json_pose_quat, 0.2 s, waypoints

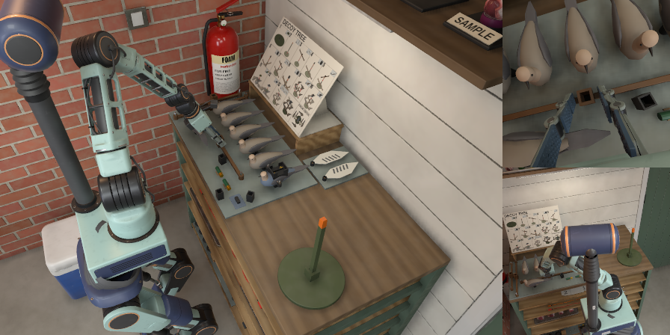R 428 326 49, 49 0 -87, 0 -100 0, 45. Base. Camera 35 -785 1092, 30 63 -72, 90 -43 0
{"arm": {"position": [0.428, 0.326, 0.049], "rotation": [0.001, -0.968, 0.000, -0.251], "gripper": 0.045}, "base": [0.000, 0.000, 0.000]}

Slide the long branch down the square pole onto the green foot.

{"arm": {"gripper": 0.005}}
